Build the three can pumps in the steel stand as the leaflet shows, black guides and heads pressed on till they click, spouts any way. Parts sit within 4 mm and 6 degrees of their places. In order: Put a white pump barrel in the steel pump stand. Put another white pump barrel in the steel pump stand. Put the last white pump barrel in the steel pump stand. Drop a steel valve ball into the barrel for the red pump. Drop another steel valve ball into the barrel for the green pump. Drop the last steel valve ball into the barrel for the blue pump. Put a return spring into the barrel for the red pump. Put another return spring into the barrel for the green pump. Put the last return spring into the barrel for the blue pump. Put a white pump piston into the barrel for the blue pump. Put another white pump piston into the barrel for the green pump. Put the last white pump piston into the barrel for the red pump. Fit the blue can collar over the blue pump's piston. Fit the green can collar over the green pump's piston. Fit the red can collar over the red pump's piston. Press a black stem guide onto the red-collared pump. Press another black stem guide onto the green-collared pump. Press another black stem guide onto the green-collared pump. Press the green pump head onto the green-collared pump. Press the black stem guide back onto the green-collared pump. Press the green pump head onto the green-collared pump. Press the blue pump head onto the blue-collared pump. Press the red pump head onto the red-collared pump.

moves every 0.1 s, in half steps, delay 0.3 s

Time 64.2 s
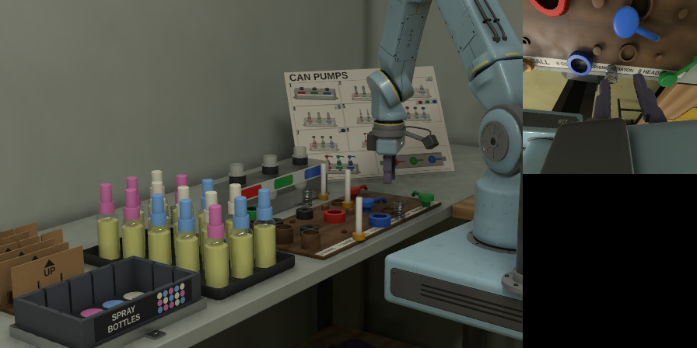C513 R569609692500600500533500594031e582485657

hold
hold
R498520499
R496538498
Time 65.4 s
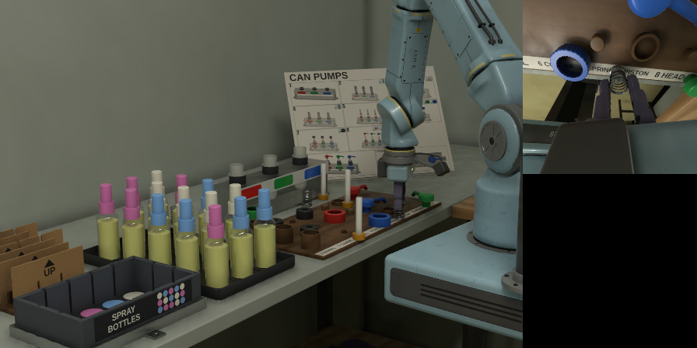C513 R571620689500600500533500594023e580491664

hold
R483480503
R462460504
R439452506
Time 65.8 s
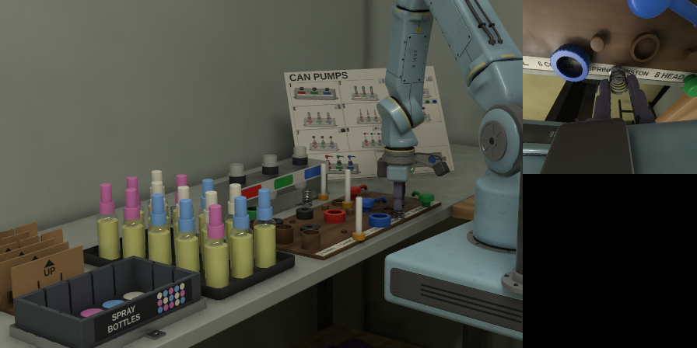C513 R571620689500600500533500594023e580491664

R420452508
R408454510
R403456511e452494461
R400458509
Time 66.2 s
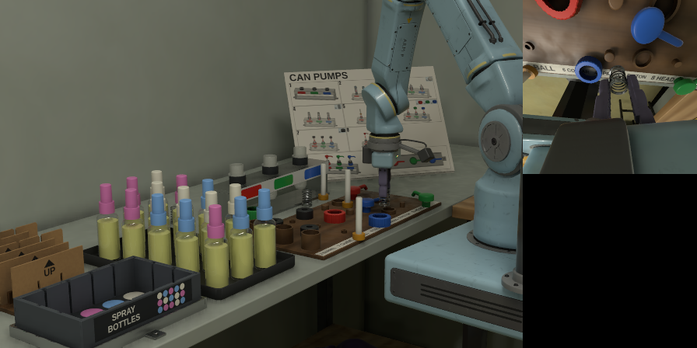C513 R559610691500600500533500594023e575487656

R401460507
R402460510
R399464511
R399466511
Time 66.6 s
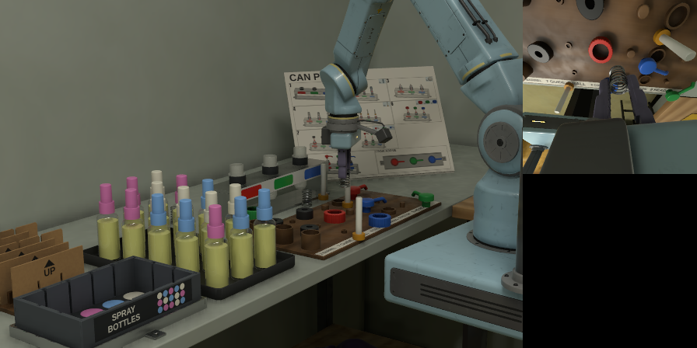C513 R537601693500600500533500594023e565487649

R400468509
R400468509
R398472508
R400480509
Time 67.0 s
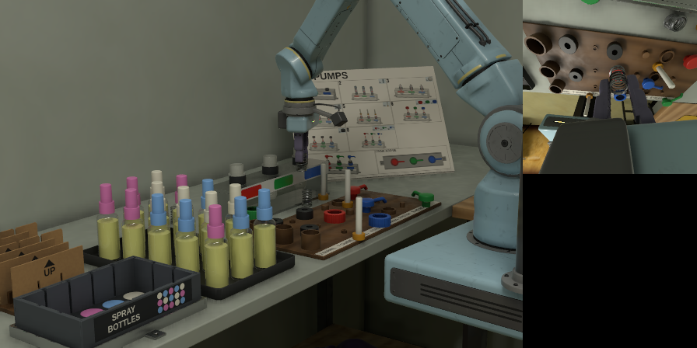C513 R515593696500600500533500594023e555491647

R409488509
R428500507
R448510506
R474510503
